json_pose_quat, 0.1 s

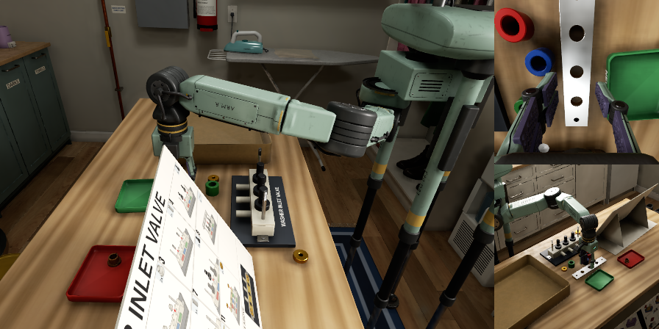R 774 208 932, 0 0 -100, 100 0 0, 50. Base. Camera 638 844 1383, -4 -85 -52, -100 2 4
{"arm": {"position": [0.774, 0.208, 0.932], "rotation": [0.001, 0.706, 0.708, 0.000], "gripper": 0.050}, "base": [0.000, 0.000, 0.000]}

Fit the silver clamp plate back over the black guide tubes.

{"arm": {"position": [0.773, 0.199, 0.932], "rotation": [0.002, 0.706, 0.708, -0.001]}}
